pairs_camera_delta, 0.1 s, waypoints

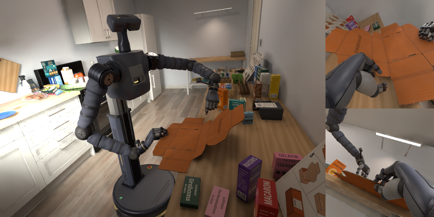R 19 152 1079, 98 -6 19, 0 -94 -33, 0, tips 18 44 122, 26 57 126, 4 58 123, -12 57 122, -27 58 109. L 272 18 1107, -16 94 32, 17 -29 94, 13, tips 15 -27 124, 15 -67 126, 6 -43 74, -10 -40 66, -21 -39 59. Base. Camera 1401, -10 -92 -38

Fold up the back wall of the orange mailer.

R: position x=+8 y=+30 z=+11 rotation rx=-2.7 ry=+3.0 rz=-6.6 thumb thumb_x=+1 thumb_y=+24 thumb_z=-13 index index_x=-6 index_y=-19 index_z=-9 middle middle_x=+0 middle_y=+0 middle_z=+1 ring ring_x=+0 ring_y=-2 ring_z=-1 | L: position x=+0 y=+0 z=+0 rotation rx=+0.4 ry=+0.0 rz=+0.2 grip=-1 thumb thumb_x=+0 thumb_y=+0 thumb_z=+0 index index_x=+0 index_y=+0 index_z=+0 middle middle_x=+0 middle_y=+0 middle_z=+0 ring ring_x=+0 ring_y=+0 ring_z=+0 little little_x=+0 little_y=+0 little_z=+0 | base forward=+0 left=+0 turn_left=+0.1
